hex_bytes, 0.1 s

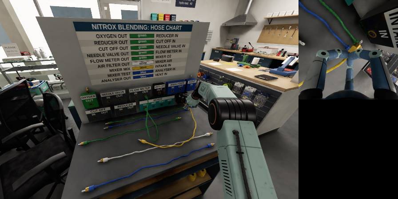R 304 505 710, -7 89 45, 79 -23 57, 1, tips 0 -7 134, 6 4 128, -6 9 135. Base. Head -17 32. Camera 562, 0 53 85, 100 0 0

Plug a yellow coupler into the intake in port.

81A816808800800800FCE800800800800800800800800800800800800800800
